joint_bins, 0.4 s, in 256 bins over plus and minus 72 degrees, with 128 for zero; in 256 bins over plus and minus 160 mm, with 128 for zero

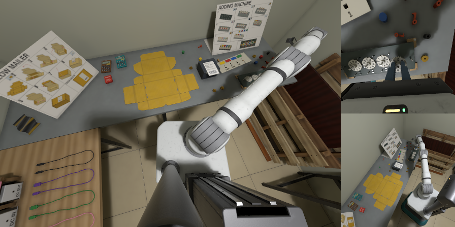R joints 50 71 34 0 75 -60, 542 -582 74, 0 1 -100, 16 -99 -1, 14. Torso joints 491. Base. Camera -20 149 696, 36 -1 -93, -1 -100 0

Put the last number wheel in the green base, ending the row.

128 128 130 128 126 128 0 128 128 128 128
